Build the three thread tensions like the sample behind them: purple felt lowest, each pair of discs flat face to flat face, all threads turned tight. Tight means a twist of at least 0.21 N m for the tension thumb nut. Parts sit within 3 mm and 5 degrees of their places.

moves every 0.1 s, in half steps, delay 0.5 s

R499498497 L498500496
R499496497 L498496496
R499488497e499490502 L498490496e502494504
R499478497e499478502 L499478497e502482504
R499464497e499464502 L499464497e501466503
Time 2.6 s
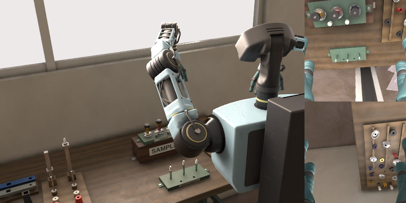C522 R620617553500600500405500470112t519434631i519566631m481566631r481434631e683578512 L515605564500600500595500530112t519566631i519434631m481434631r481566631e506570490

R498452496e499450502 L501452496e501454503
R498440496e496442502 L499440494e503448502
R498430496e494438501 L498430496e508446505
R499428497e494436501 L498428496e510446507
R499432497e496438502 L499434497e508446505
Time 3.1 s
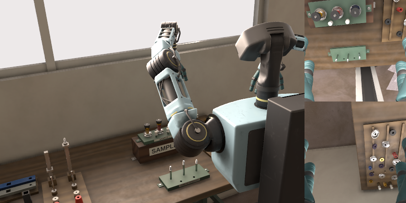C522 R620616553500600500405500470112t519434631i519566631m481566631r481434631e683577512 L515604564500600500595500530112t519566631i519434631m481434631r481566631e506569490

R499438497e496440502 L499438497e504446505
R499440497e498440503 L499440497e502444504
R498438496e499438502 L498440496e501442503
R498438496e497438501 L498438496e501442503
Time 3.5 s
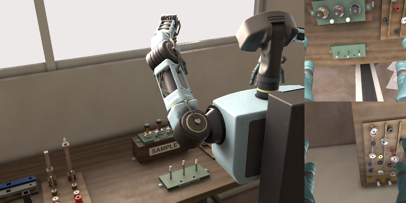C522 R620608552500600500405500470112t519434631i519566631m481566631r481434631e683569512 L515595563500600500595500530112t519566631i519434631m481434631r481566631e506561490

R498436496e497438501 L499438494e501442503
R499440497e497440501 L499440494e501444503
R499442497e499442502 L498444496e501444503
R499442497e499440502 L498444496e501444503
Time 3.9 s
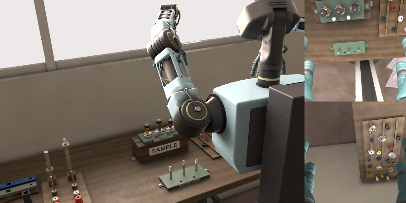C522 R620597553500600500405500470112t519434631i519566631m481566631r481434631e682560512 L515585564500600500595500530112t519566631i519434631m481434631r481566631e507552490

R499442497e498440503 L499442497e502444504
R498440496e496438502 L499440497e501442503
R498438496e496438502 L499438494e502442504
R498440496e496440502 L499440494e502444504
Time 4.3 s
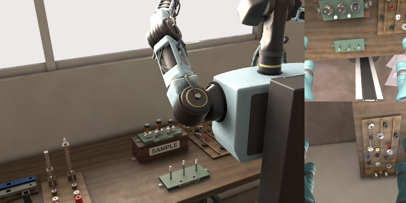C522 R620588552500600500405500470112t519434631i519566631m481566631r481434631e682550512 L515576563500600500595500530112t519566631i519434631m481434631r481566631e507542490

R499440497e496442502 L499440494e503446502
R499442497e496442502 L498442496e502448504
R499442497e499442502 L498442496e502446504
R499442497e499440502 L498442496e502446504
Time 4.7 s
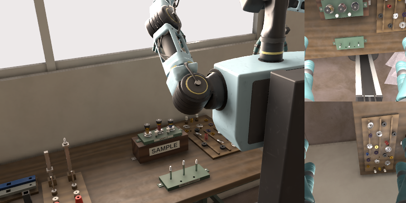C522 R620579553500600500405500470112t519434631i519566631m481566631r481434631e682541512 L515567564500600500595500530112t519566631i519434631m481434631r481566631e507533490

R498444496e499442502 L498446496e499444502
R498452496e501444503 L498454496e496444499
R498464496e501456503 L499464494e496456499
R499476497e499472502 Le497472501
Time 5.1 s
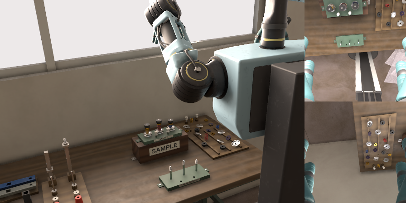C522 R620570553500600500405500470112t519434631i519566631m481566631r481434631e682532512 L515558563500600500595500530112t519566631i519434631m481434631r481566631e507524490

hold
L499494497
hold
R498498496
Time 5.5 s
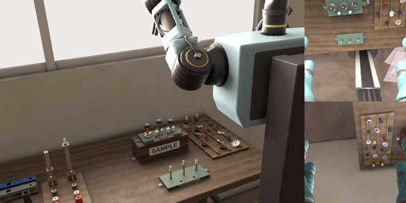C522 R620561553500600500405500470112t519434631i519566631m481566631r481434631e683523512 L515549564500600500595500530112t519566631i519434631m481434631r481566631e506515490

R498498496
hold
hold
B502502507
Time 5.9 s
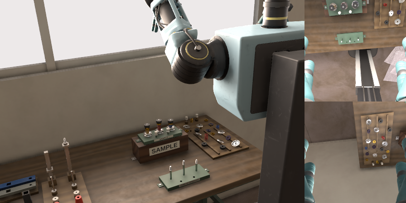C522 R620559553500600500405500470112t519434631i519566631m481566631r481434631e683520512 L515547564500600500595500530112t519566631i519434631m481434631r481566631e506511490

B507506522
B513512540
B518516554
B520518561
B520518560
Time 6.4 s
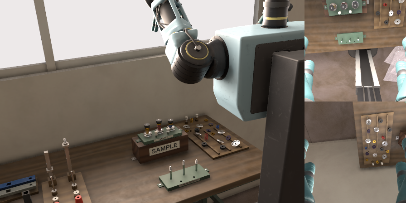C522 R620559553500600500405500470112t519434631i519566631m481566631r481434631e683520512 L515546564500600500595500530112t519566631i519434631m481434631r481566631e506511490

B517515552
B512510536
B505505518
B504500511
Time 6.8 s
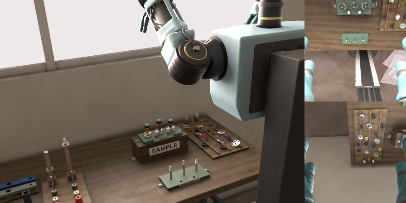C522 R604559558499600500408499460112t519434631i519566631m481566631r481434631e669519525 L498546559500600500592501540112t519566631i519434631m481434631r481566631e496512485

B509496521
B517494539
L490508508 B524493554
B529492564
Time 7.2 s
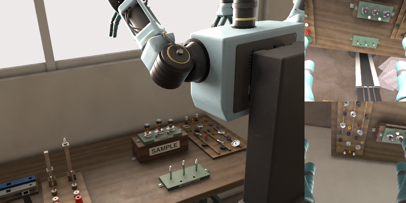C522 R574559565501600500415500447112t519434631i519566631m481566631r481434631e648520541 L470547549501600500585500553112t519566631i519434631m481434631r481566631e482511475

B531492569
B530492568
B527492562
B522493551
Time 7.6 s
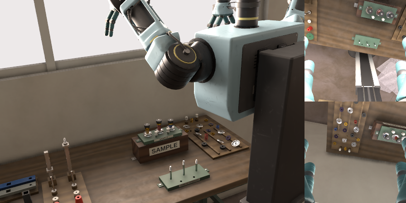C522 R569558567499600500419499441112t519434631i519566631m481566631r481434631e639520549 L466545545499600500581500559112t519566631i519434631m481434631r481566631e479511474

B516495537
B508498519
hold
hold
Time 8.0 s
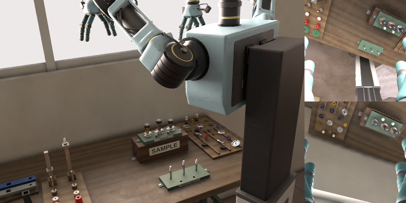C522 R538559579500600499432500427112t519434631i519566631m481566631r481434631e614519573 L441547537500600499568500573112t519566631i519434631m481434631r481566631e471511467

hold
hold
hold
hold
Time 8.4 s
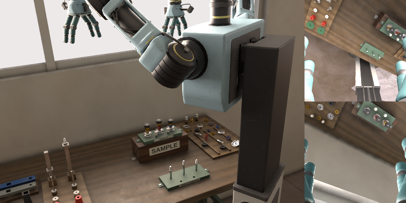C522 R522559581500600499441500419112t519434631i519566631m481566631r481434631e597520584 L431546528500600500559500581112t519566631i519434631m481434631r481566631e467511462

hold
hold
hold
hold
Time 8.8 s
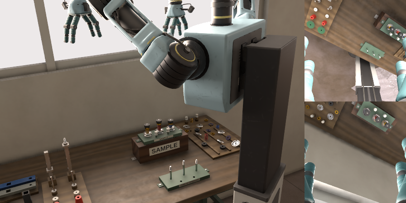C522 R523558580500600500441500419112t519434631i519566631m481566631r481434631e597520584 L432546527500600500559500580112t519566631i519434631m481434631r481566631e467511462

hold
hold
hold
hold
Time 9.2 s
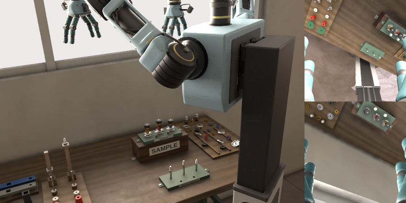C522 R522559581500600499441500419112t519434631i519566631m481566631r481434631e597520584 L431547528500600500559500580112t519566631i519434631m481434631r481566631e467511463

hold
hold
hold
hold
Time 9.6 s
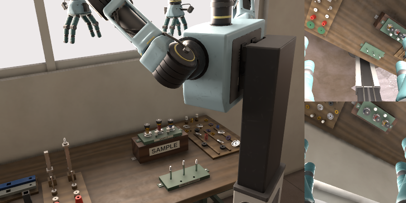C522 R523559580500600500441500419112t519434631i519566631m481566631r481434631e597520584 L431546528500600500559500580112t519566631i519434631m481434631r481566631e467511463

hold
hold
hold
R509508501t500507500i500493500m500493500r500507500e503514507
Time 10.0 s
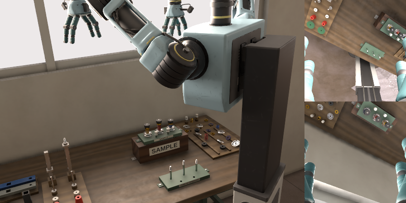C522 R523559580500600500441500419112t519434631i519566631m481566631r481434631e597520584 L431546528500600500559500580112t519566631i519434631m481434631r481566631e467511463

R516518505500502500500t500512500i500488500m500488500r500512500e508528513
R526540515498508499500t500511500e518548519
R535560520498514496500t500511499i500489499m500489499r500511499e525560521
R542582527498522496500t500511500i500489500m500489500r500511500e533570519
R546594528496528495500t500511495i500489497m500489497r500511497
R548604529494532494500t500513488i500488490m500488490r500512490
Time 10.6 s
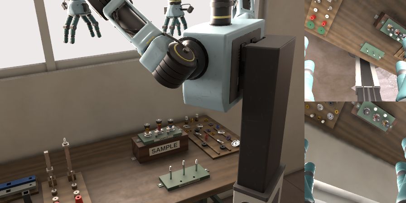C522 R523559581500600500441500419112t519435631i519565631m481565631r481435631e597520584 L431546528500600500559500580112t519566631i519434631m481434631r481566631e467511463

R548608529494536494500t500517482i500486485m500486485r500514485
R546612528493540493500t500514484i500484483m500484483r500516483
R546612528493544493500t500510489i500487487m500487487r500513487
R546614528493546493500t500509494i500490490m500490490r500510490
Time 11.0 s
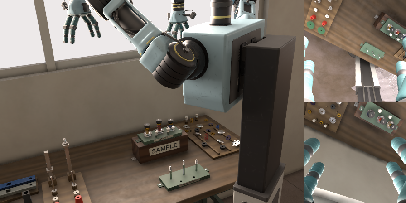C522 R527567584501600498436499423084t519451631i519551631m481551631r481449631e601528587 L431546528500600500559500580112t519566631i519434631m481434631r481566631e467511463

R547614531492548495500t500503497i500492494m500492494r500508494
R547614531492548495500t500503499i500498498m500498498r500502498
R547614531492550495500t500502500i500497499m500497499r500503499
R547614531489550495500t500503499i500499499m500499499r500501499
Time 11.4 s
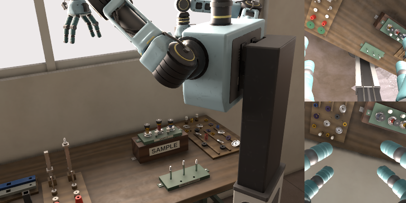C522 R534584589503600494423499436049t519470615i519534619m481534619r481466619e608540588 L431546528500600500559500580112t519566631i519434631m481434631r481566631e467511463

R544614531491550496500t500504498i500496497m500496497r500504497
R544614531489550498500t500501500i500498500m500498500r500502500
R545614534489552498500
R545614534488550500500t500498501i500500501m500500501r500500501
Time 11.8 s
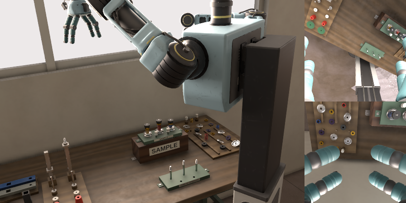C522 R541602594505599488409499458031t519476609i519524610m481524610r481476610e614550586 L431546528500600500559500580112t519566631i519434631m481434631r481566631e467511463

R545614534490550501500
R543614536492548502500
R545614537492546502500
R545612537492544502500e469500518
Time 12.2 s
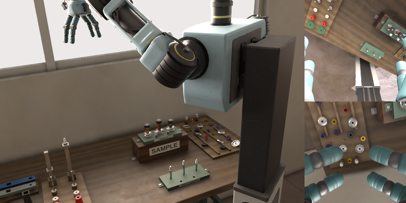C522 R548620599503598481401500484025t519480608i519521608m481521608r481479608e618555584 L431546528500600500559500580112t519566631i519434631m481434631r481566631e467511463

R545612537493542503500e464512519 Le502508508
R542610537493538503500e456520519
R542610535495536504500e455532518
R538606530496530502500
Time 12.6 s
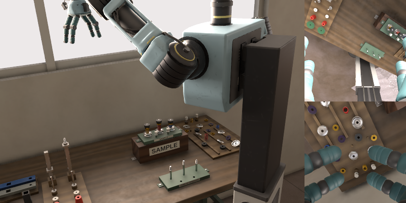C522 R555638604497596474401500511027t519478609i519521609m481521609r481479609e618556584 L431546528500600500559500580112t519566631i519434631m481434631r481566631e467511463

R532594524498526503500
R524574518
R517552511
R508530505502504501500
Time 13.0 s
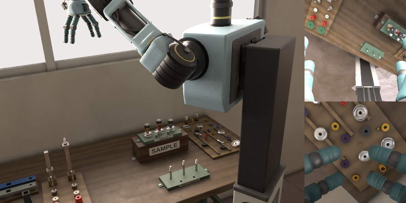C522 R561655611490595470406501533027t519478609i519521609m481521609r481479609e613557587 L431546528500600500559500580112t519566631i519434631m481434631r481566631e467512463

R504514501
hold
hold
hold
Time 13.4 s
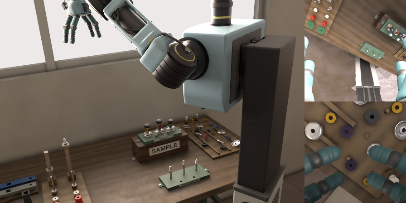C522 R567671615485594469411501546027t519478609i519521609m481521609r481479609e606563589 L431546528500600500559500580112t519566631i519434631m481434631r481566631e467511463

hold
hold
hold
R501496496
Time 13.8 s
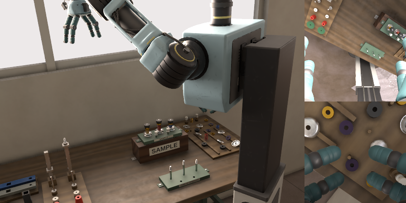C522 R568675616484594470412500548027t519478609i519521609m481521609r481479609e604565590 L431546528500600500559500580112t519566631i519434631m481434631r481566631e467511463

hold
R501496496
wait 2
R503514499
R507532500500498500500
R511554502500496500500
R515572503500496500500
R514578504500496500500
R511578502500496500500e455584478
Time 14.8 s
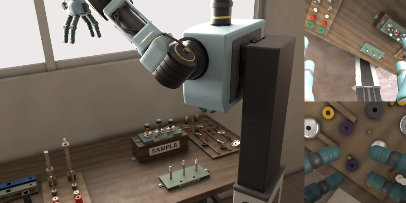C522 R568675616484594470412500548027t519478609i519521609m481521609r481479609e604565590 L431546528500600500559500580112t519566631i519434631m481434631r481566631e467511463

R507564500
R508548496
R506528494503502499500
Rt500506500i500494500m500494500r500506500
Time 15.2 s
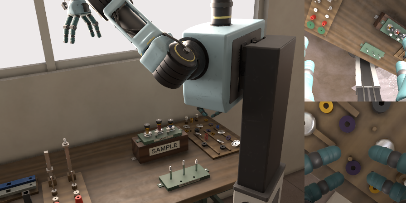C522 R569683617484594469411500546027t519478609i519521609m481521609r481479609e599570590 L431546528500600500559500580112t519566631i519434631m481434631r481566631e467511463

R501504498503504499500t500504500i500498500m500498500r500502500
R499500497500504500500t500502499i500496498m500496498r500504498e502510494
R498498499500504500500t500505500i500495500m500495500r500505500e504510493
R499498497500504500500
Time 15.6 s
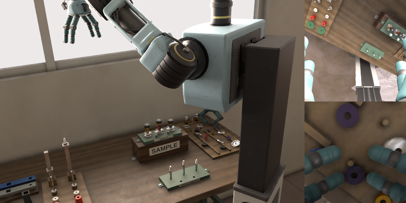C522 R571693617484594468411500545027t519478609i519521609m481521609r481479609e593582587 L431546528500600500559500580112t519566631i519434631m481434631r481566631e467511463

R499498497500504500500i500496501m500496501r500504501
R501498496500504500500t500502500m500500501r500500501
R499490497500504500500t500500499i500499499m500498499r500502499
R499478497t500502498i500497497m500495497r500505497
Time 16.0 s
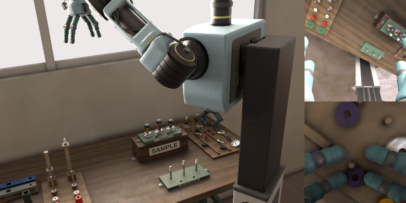C522 R571694617484594470412500547020t519482609i519518608m481518608r481482608e593584586 L431546528500600500559500580112t519566631i519434631m481434631r481566631e467511463

R501458498t500503498i500495496m500493496r500506496
R502442497t500502498i500496497
R501440496t500501499
R501450496
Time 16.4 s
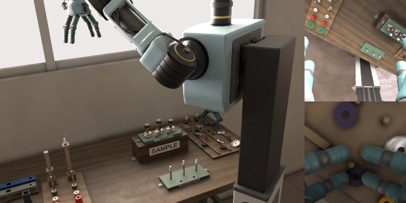C522 R571694617484594470413500549011t519487609i519514609m481516609r481485609e594584586 L431546528500600500559500580112t519566631i519434631m481434631r481566631e467511463

R501466496
hold
hold
hold
